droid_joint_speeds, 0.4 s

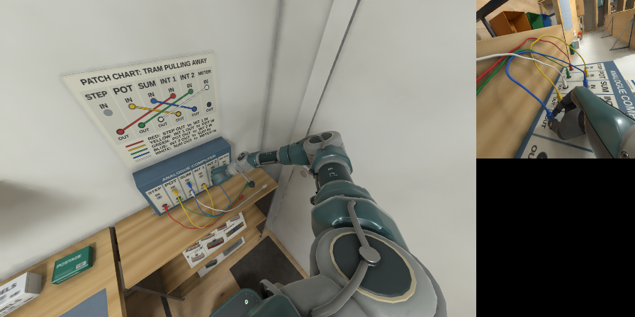R joints 67 54 -107 77 -23 23 37, 579 -207 70, 60 4 -80, -8 100 0, 0, tips 16 37 123, 16 57 125, 7 45 63, -10 43 57, -22 42 52. Torso joints 861. Base. Camera 105 -30 736, 59 -38 -71, -54 -84 0

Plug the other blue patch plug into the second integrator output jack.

[-0.15, -0.06, 0.23, -0.22, 0.04, 0.27, -0.33, 1.00, 0.000, 0.000, 0.000, -0.001, -0.003, -0.001, 0.000, 0.000, 0.000, -0.001, 0.000, -0.003, 0.000, 0.000, 0.000, 0.000, 0.000, 0.000, 0.000]
